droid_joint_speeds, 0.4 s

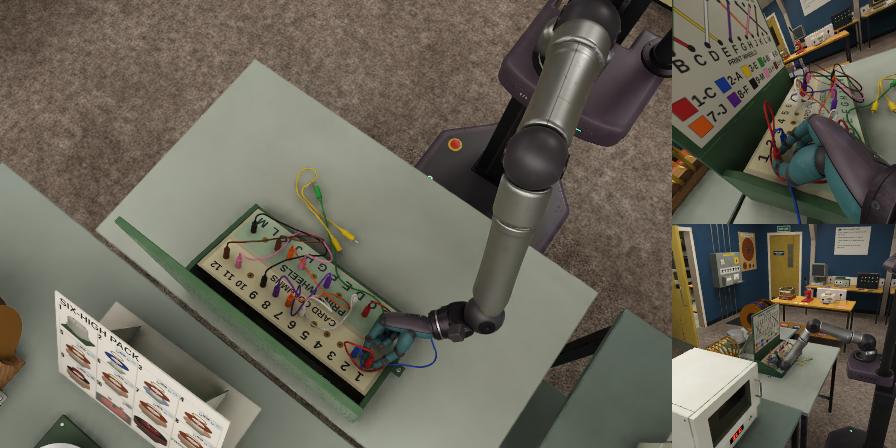R joints -10 76 10 72 68 -63 34, 756 28 926, 89 -6 -46, -3 -100 6, 2, tips 17 35 124, 16 60 125, 6 43 71, -10 42 61, -21 40 55. Torso joints 789. Base. Camera 913 64 2192, -25 -20 -95, -60 80 -1

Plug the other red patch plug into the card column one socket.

[0.05, -0.13, 0.03, 0.14, -0.02, 0.08, 0.07, 0.91, -0.003, -0.003, -0.003, -0.002, 0.000, 0.000, 0.000, 0.000, 0.004, 0.001, 0.000, 0.006, 0.000, 0.000, 0.007, 0.001, 0.001, 0.000, 0.001]
